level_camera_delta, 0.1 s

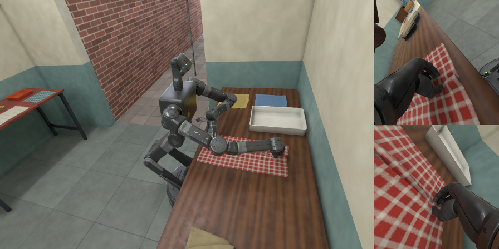R 430 972 916, 20 98 -3, 32 -3 95, 13, tips 16 37 122, 21 64 124, 4 66 125, -12 65 122, -28 67 109. L 41 971 1062, 10 99 -5, 30 2 95, 25, tips 15 -29 123, 21 -68 125, 4 -70 125, -13 -70 122, -28 -73 109. Base. Camera 986, -8 58 81, 99 13 0

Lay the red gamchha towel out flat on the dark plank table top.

R499505497499500501517t499486503i500505502m500504501r500505500l500505500 L502504502501500500514t499510502i501492502m500500500l500500500 B500500500
